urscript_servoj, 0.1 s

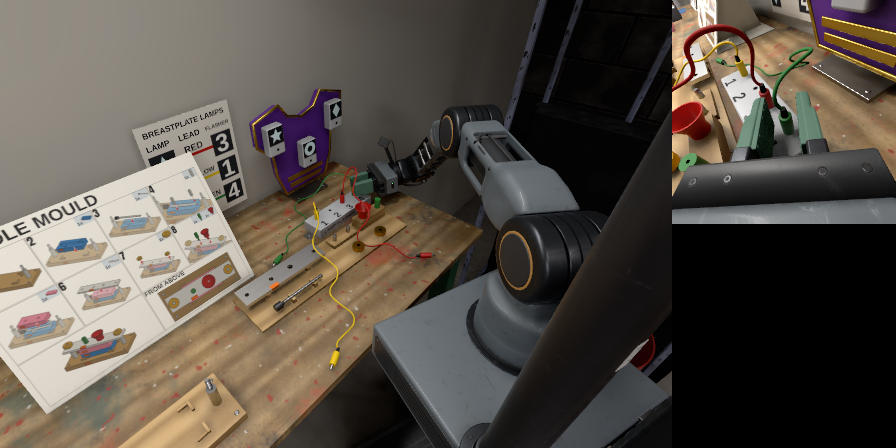R joints 21 78 59 77 92 42, 621 -21 61, 17 98 -12, 98 -18 -1, 25. Torso joints 575. Base. Camera -120 401 618, 70 -34 -63, -45 -89 -2
servoj([0.3699, 1.3660, 1.0368, 1.3471, 1.6103, 0.7331])
rq_move(186)
set_torso([0.575])
set_base([0.000, 0.000, 0.0000])

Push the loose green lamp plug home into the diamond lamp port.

servoj([0.3715, 1.3591, 1.0406, 1.3428, 1.6131, 0.7269])
set_base([0.000, 0.000, 0.0003])
